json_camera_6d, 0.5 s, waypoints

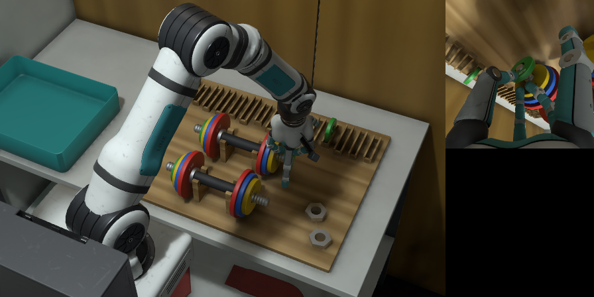R 167 -1 1682, 3 48 88, -89 -39 24, 20, tips 0 -19 146, 95 -31 142, 11 15 145, -10 14 146, -95 -31 143. Base. Camera 1354, -3 -69 -73
{"arm": {"position": [0.167, -0.001, 1.682], "rotation": [-0.455, 0.790, -0.411, -0.890, -0.387, 0.242], "gripper": 0.020, "thumb": [0.000, -0.019, 0.146], "index": [0.095, -0.031, 0.142], "middle": [0.011, 0.015, 0.145], "ring": [-0.010, 0.014, 0.146], "little": [-0.095, -0.031, 0.143]}, "base": [0.000, 0.000, 0.000]}

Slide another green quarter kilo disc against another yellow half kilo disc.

{"arm": {"position": [0.167, -0.013, 1.669], "rotation": [-0.456, 0.789, -0.412, -0.890, -0.387, 0.242], "gripper": 0.064, "thumb": [0.000, -0.041, 0.147], "index": [0.112, -0.037, 0.130], "middle": [0.024, 0.033, 0.147], "ring": [-0.024, 0.033, 0.147], "little": [-0.112, -0.037, 0.130]}, "base": [0.000, 0.000, 0.000]}
